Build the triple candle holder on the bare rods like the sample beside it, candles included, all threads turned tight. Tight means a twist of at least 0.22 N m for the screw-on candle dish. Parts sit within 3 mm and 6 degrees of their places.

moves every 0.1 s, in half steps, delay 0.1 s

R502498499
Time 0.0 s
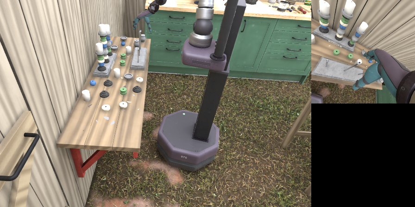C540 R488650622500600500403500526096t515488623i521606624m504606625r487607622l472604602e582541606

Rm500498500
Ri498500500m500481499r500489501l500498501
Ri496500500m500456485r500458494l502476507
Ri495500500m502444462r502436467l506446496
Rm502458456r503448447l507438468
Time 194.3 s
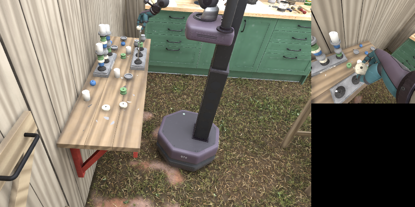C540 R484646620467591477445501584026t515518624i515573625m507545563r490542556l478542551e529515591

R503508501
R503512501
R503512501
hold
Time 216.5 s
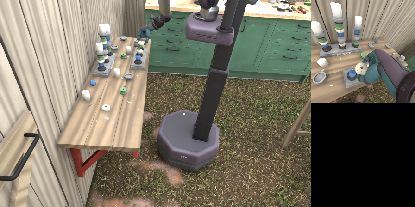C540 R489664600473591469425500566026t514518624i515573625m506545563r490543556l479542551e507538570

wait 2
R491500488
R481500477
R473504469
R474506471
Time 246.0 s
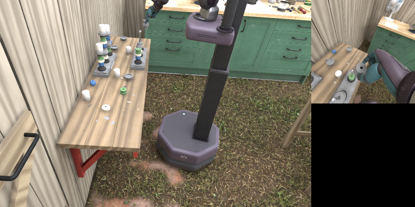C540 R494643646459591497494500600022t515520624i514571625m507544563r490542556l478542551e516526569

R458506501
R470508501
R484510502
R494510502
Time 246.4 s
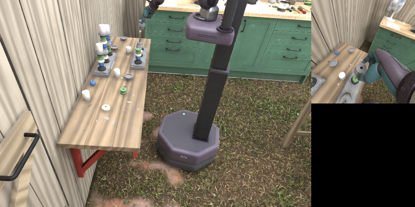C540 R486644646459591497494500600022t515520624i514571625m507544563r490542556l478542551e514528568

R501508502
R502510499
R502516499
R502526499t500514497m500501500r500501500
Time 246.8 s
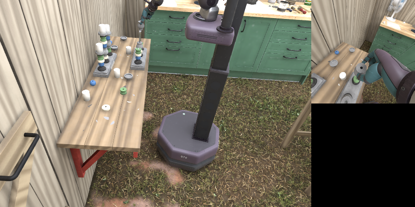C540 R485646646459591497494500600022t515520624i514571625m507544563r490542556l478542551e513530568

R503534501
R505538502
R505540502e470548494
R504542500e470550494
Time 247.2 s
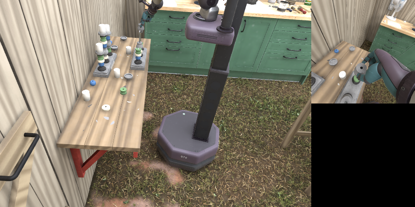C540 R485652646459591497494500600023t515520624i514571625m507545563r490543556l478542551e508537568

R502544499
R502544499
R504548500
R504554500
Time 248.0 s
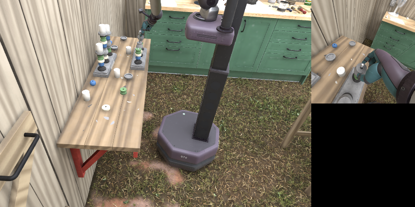C540 R485669646459591497494500600023t515520624i514571625m507545563r490543556l478542551e500553568

R503510501t500499500i500501500
Rt500497500i499503500
Rt500495500i499505500
Rt500491500i500510500m500499505r500498504l501498503
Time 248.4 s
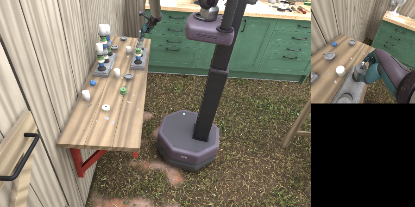C540 R486672646459591497494500600026t515518624i514573625m507545563r490543556l478542551e499556568

Rt501494500i501508500m500498507r500499503l501497504
Rt501497500i501504500m500498507r500498507l500499504
R503496501m500500506l500499502
R511484500499496498500m500500505r500500504l500500502e504488499
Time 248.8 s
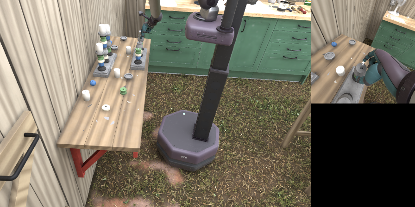C540 R486672646459591497494500600036t515512624i515582625m507543569r490541560l478540555e499556568

R516468502501492497500t500495500i500505500r500500502e510472505
R513450506500482496500t500490500i500510500r500500502l500500502e517450517
R501442508502474495500e525436531
R479446508501464491500r500500502l500500502e527436537
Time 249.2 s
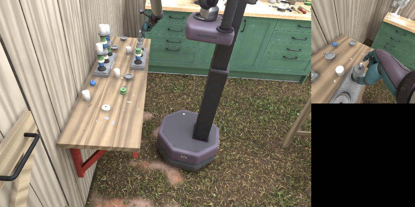C540 R487667646461592496490500599042t515507624i515586626m507543574r490541564l478540557e500552569

R460460507502458489500
R438484506504454488500
R423506506506454487500l501500501
R417528506506454487500
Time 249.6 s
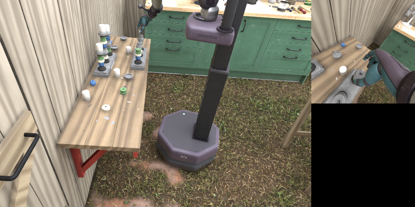C540 R480660647469594488464500593051t515502624i515591625m507543574r490541566l478540559e504543577

R416540509506454487500e484538536
R420546514508454488500l500499501e481548539
R425548516508454488500e481552539
R431548520509454490500e483556545
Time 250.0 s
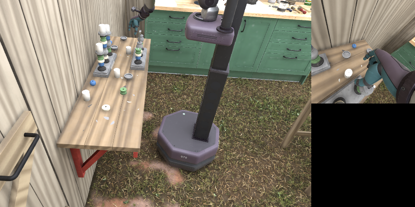C540 R467666648480597485442501582051t515502624i515591625m507543574r490541566l479539559e502548582

R436550522510454492500
R436554524510454492500
R436556522512454493500
R436558522512454493500
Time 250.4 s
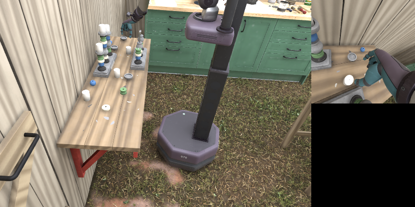C540 R454677652491599487420501560051t515502624i515591625m507543574r490541566l478539560e499560592

R434558519513454495500
R434556519513454495500
R436550518514456497500e496588529
R440544516514458497500
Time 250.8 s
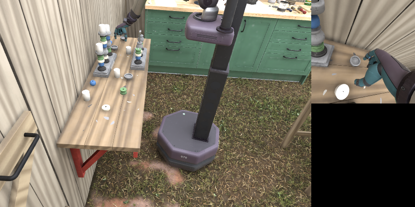C540 R444686656497600492408501539051t515502624i515591625m507543574r490541566l478539560e498571597

R447538514512462498500
R461534511508470499500
R477532507504480500500
R488522502
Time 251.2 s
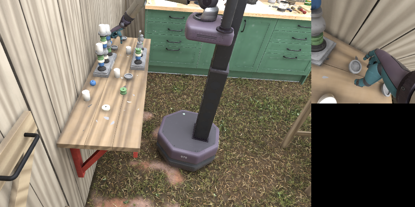C540 R434693659501600499401501516051t515502624i515591625m507543574r490541566l478539560e498584601

R496512501
hold
hold
hold
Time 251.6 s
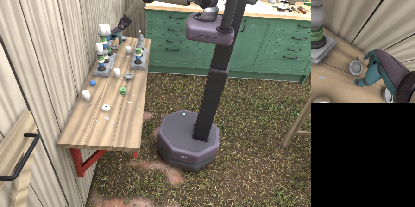C540 R433696659501600499401501512051t515502624i515591625m507543574r490541566l478539560e499589603

hold
hold
R502496499
hold
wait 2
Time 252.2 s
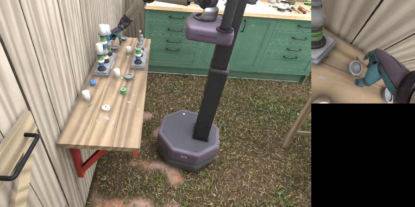C540 R433696659500600499401500512051t515502624i515591625m507543574r490541566l478539560e499588603

R500512494
R500524489t500506500i500496500
R499534485
R499532485t500506500i500496500
R500522489t500505500i500495500
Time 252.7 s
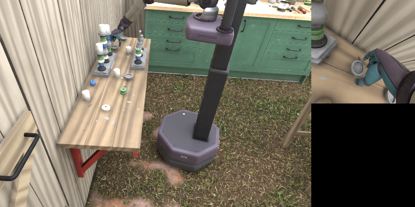C540 R432699658500600499401500512045t515506624i515588625m507543574r490541566l478539560e499591603

Rt500505500
Rt500505500i500495500
Rt500504500i500495500
Rt500503500i500495500
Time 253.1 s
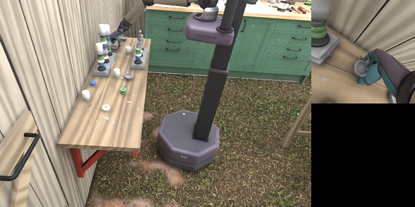C540 R432702656500600499401500512037t515511624i515583625m507543574r490541566l478539560e499593603

Rt500499500i500499500
Rt500506500i500494500m500500499r500500499l500500499
R504496499500498500500t500513499i501488499m500500497r500500497l501500497
R505484496500496500500t501518498i502483498
R509470490500490500500m500500497r500500497l501501497
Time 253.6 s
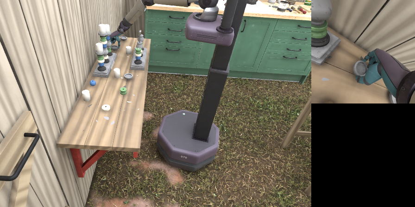C540 R432702656500600499401501511033t515513624i515580626m507543572r490541565l479539558e499593603

R516460479501480502500t501519497i502481497m500500497r500500497l501501497
R526456467501470502500m500500497r500500497
R535458457500462500500m500500497r500500497l500500498
R541456450500456500500m500500497r500500497l500500498
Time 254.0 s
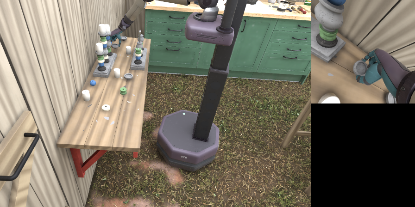C540 R435695652500600500400500496032t515514624i515580626m507544568r490540561l479540555e498584601

R546454446499452498500
R549450443500450500500m500500497r500501497l500501498
R551446442499450498500
R550446440498450501500
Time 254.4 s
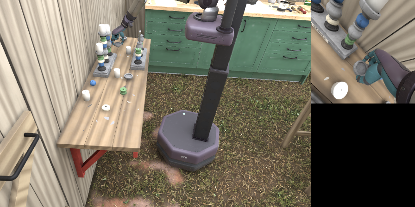C540 R443687642500600501405500468033t515514624i515580626m507544565r490541557l479540552e497575598

R549446438497452499500m500501498r499501499l500501499
R549450437497452499500
R546454435499450498500
R545458434499450498500r500501499
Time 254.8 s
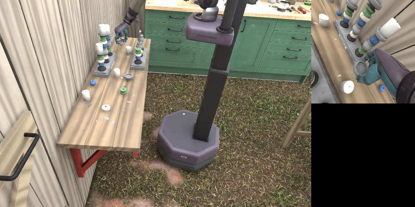C540 R451679631500600500418500442033t515514624i515580626m507545563r490542557l478541551e498566593

R545460434500450500500
R545462432500452500500
R546462431500452500500
R544462430499452498500e502470450
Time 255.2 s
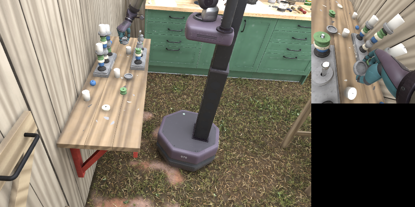C540 R458673621499600500436500423033t515514624i515580626m507545563r490543556l478541551e498561588

R543460428499450498500
R543462428499450498500
R543462428497450499500
R544464430497452499500
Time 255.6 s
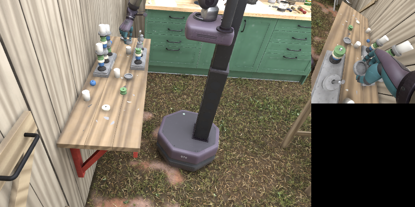C540 R465666608500600500461500408033t515514624i515580626m507545563r490543556l478541551e499555579

R542468430497454499500t502518497
R540474436500458500500
R535484450500466500500
R530492465500476500500
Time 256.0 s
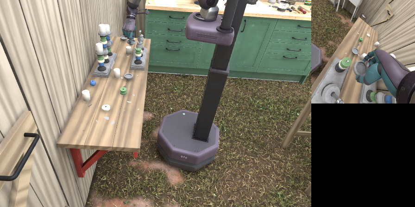C540 R472661595500600500490500401033t516514624i515580626m507545563r490543556l478541551e502548569

R519498482500486500500
hold
hold
hold
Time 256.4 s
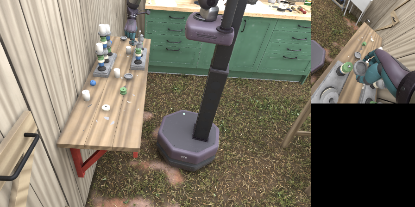C540 R474661593500600500496500400033t516514624i515580626m507545563r490543556l478541551e502547567

hold
hold
hold
R503500503
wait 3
R518498502
R535500502
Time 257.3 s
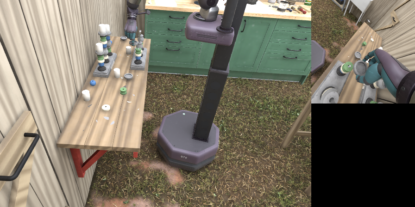C540 R475661593500600500496500400033t516514624i515580626m507545563r490543556l478541551e502547567

R546502502
R544504503
R530508501
R518510502
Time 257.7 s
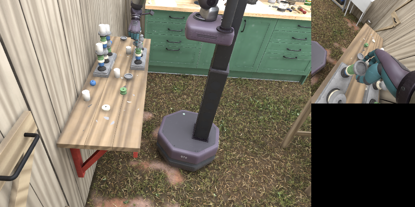C540 R482662593500600500496500400033t516514624i515580626m507545563r490543556l478541551e503546567

R509514501499500498500
R505516502
R503516501
R503512501
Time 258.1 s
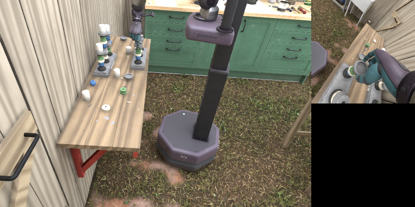C540 R483665593501600500496500400033t516514624i515580626m507545563r490543556l478541551e502548568

R503506501
hold
R503500503
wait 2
R503498503500530500500
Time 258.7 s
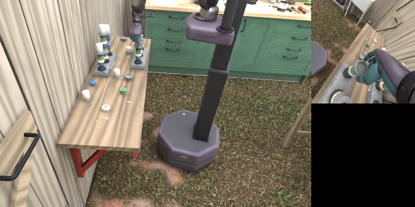C540 R483666593501600500496500400033t516515624i515580626m507545563r490543556l478541551e502548568

R503498503500564500500
R503498503501602502500
R503498503501622502500e521458494
R505498502500634500500
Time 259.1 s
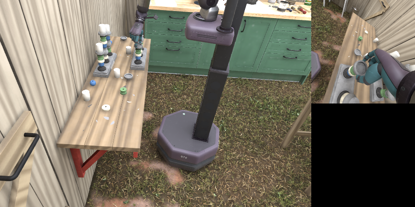C540 R483666593500600499458500409033t516515624i515580626m507545563r490543556l478541551e503545569

R505498502500638500500t500517497
R505498502502640499500e529462448
R505498502502640499500
R505498502502640499500e534480399
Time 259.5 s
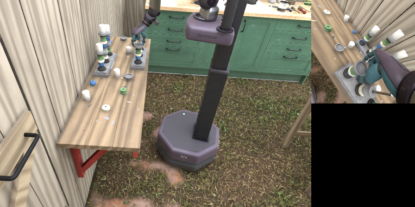C540 R483666593500600500402500480033t516514624i516580626m507545563r490543556l478541551e509537562

R505498502502640499500
R506498504502640499500
R506498504502640499500
R507498502502640499500
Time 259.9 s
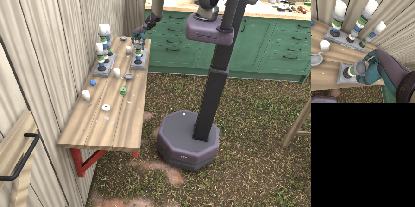C540 R483666594501600500413501550033t517514624i516580626m507545563r490543556l478541551e514535548

R506498500502642499500
R505498496500640500500e564616341
R503498497501640502500t497519497i500484497
R503498497502640499500t498520497
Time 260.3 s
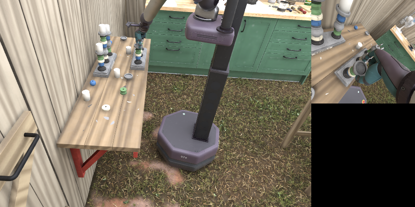C540 R483666593500600499479501598034t517513624i516579625m507545563r490543556l478541551e525548519

R504498499501640497500
R504498499499640498500
R504498500499640498500
R504498500499640498500
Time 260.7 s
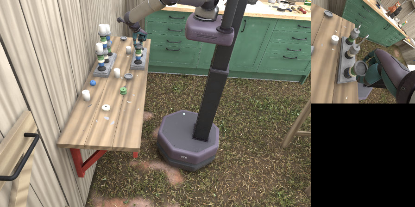C540 R483666593499600500558500581033t515514624i515580625m507545563r490543556l478541551e522565514

R503498501499638498500t502518497i502482497
R503498501499624498500
R503498501497604499500t501514498i501486498
R503496501498568501500t500505500i500495500
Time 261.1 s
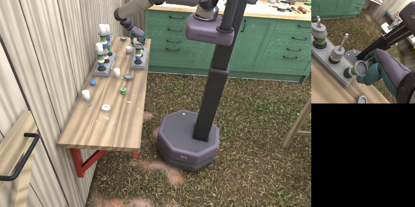C540 R483666593500600501599499516033t515514624i515580625m507545563r490543556l478541551e509569528

R503496501498528501500t500499500i500501500
R504496500498468501500t500497500i500503500e515502473
R504498500498418501500t500495500i500505500
R504498500500382500500t500493500i500506500m500499505r500500503l500499501
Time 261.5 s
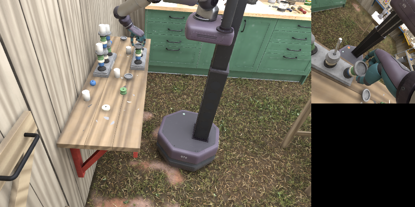C540 R483666593500600500599500514038t514511624i515583625m507545563r490543556l478541551e508569531

R503498503500368500500t500496500i500504500m500498507r500499504l500498505
R504498505500362500500t501498500i500501500m500498508r500498507l500499504
R504498505500360500500m500500506r500499504l500499503e580466423
R503498503501358502500m500501504r500501503l500500502
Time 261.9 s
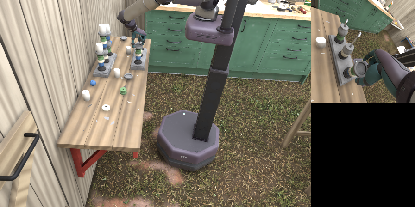C540 R483666593500600499559501580043t515507624i515587625m507542571r490541562l478540555e520565517

R503498501503358501500m500501503r500500502
R501498502503358501500r500500502l501500502
R503498503503358501500
R504498505501358502500r500500502l500500502
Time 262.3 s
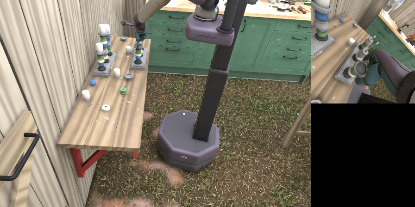C540 R483666593501600499490501600044t515506624i515587625m507543574r490541564l478540557e526556513

R503496503501358502500r500499501l500500502e439386667
R499496498499358503500r500499501
R499496492499358503500
R500498489497358503500
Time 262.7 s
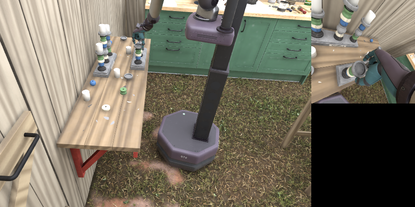C540 R483666594501600501414501551044t515506624i515587625m507543574r490540566l478540559e515535545

R503498492496358501500e461490650
R504498494496360501500
R506498498496360501500e475516602
R506498500496360500500
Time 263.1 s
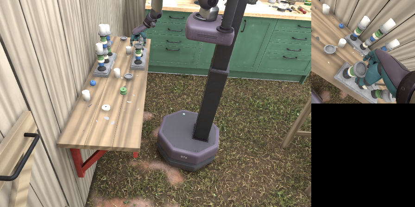C540 R482666593500600501404500470044t515506624i515587625m507543574r490540566l478540559e509534567

R507498502497358499500e474536550
R508498503497358499500
R508498503497358499500
R508500503499360498500
